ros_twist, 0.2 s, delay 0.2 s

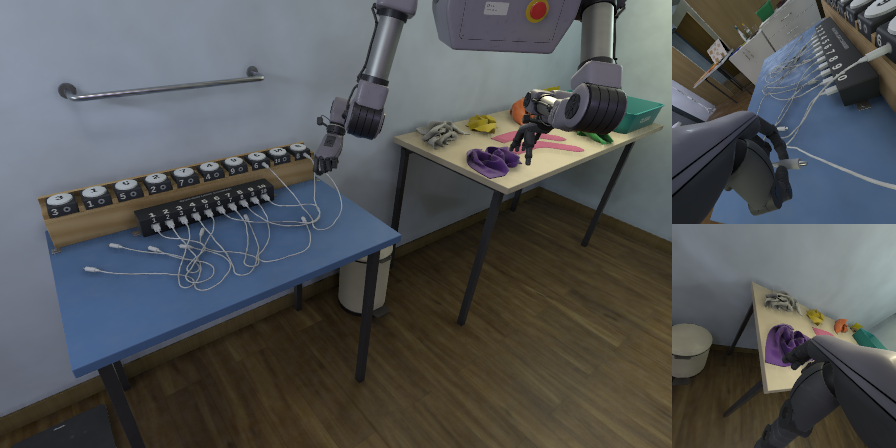R 190 -250 205, 0 0 -100, 100 0 0, 96, tips 15 -12 123, 26 105 124, 5 106 125, -16 106 122, -40 102 103. L 187 402 104, 4 -6 -100, 89 -45 7, 0, tips 14 -38 107, 22 -56 109, 5 -44 63, -12 -42 56, -27 -39 52. Base. Camera -1060 369 695, 84 -1 -54, 1 -100 4

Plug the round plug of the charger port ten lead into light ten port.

right_twist: {linear: {x: 0.000, y: 0.000, z: 0.000}, angular: {x: 0.00, y: 0.00, z: 0.00}}
right_gripper: {position: 0.096}
right_thumb: {thumb_x: 0.000, thumb_y: 0.000, thumb_z: 0.000}
right_index: {index_x: 0.000, index_y: 0.000, index_z: 0.000}
right_middle: {middle_x: 0.000, middle_y: 0.000, middle_z: 0.000}
right_ring: {ring_x: 0.000, ring_y: 0.000, ring_z: 0.000}
right_little: {little_x: 0.000, little_y: 0.000, little_z: 0.000}
left_twist: {linear: {x: 0.090, y: 0.190, z: -0.006}, angular: {x: -0.01, y: 0.00, z: 0.06}}
left_gripper: {position: 0.000}
left_thumb: {thumb_x: 0.000, thumb_y: 0.000, thumb_z: 0.000}
left_index: {index_x: 0.000, index_y: 0.000, index_z: 0.000}
left_middle: {middle_x: 0.000, middle_y: 0.000, middle_z: 0.000}
left_ring: {ring_x: 0.000, ring_y: 0.000, ring_z: 0.000}
left_little: {little_x: 0.000, little_y: 0.000, little_z: 0.000}
cmd_vel: {linear: {x: 0.000, y: 0.000}, angular: {z: 0.00}}
